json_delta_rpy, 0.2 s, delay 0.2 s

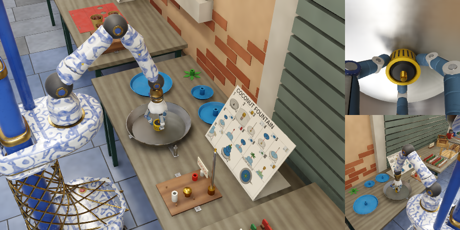R 463 -103 774, 1 -1 -100, 78 -63 1, 47, tips 0 -30 146, 27 16 146, -29 16 146. Base. Camera -209 -1320 2046, 40 64 -66, 85 -53 0

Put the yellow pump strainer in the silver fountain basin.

{"arm": {"position": {"x": 0.0, "y": 0.1, "z": 0.6}, "grip": 0.24, "thumb": {"thumb_x": 0.0, "thumb_y": -12.9, "thumb_z": 4.7}, "index": {"index_x": 17.1, "index_y": 8.5, "index_z": 7.4}, "middle": {"middle_x": -17.7, "middle_y": 9.3, "middle_z": 7.2}}}
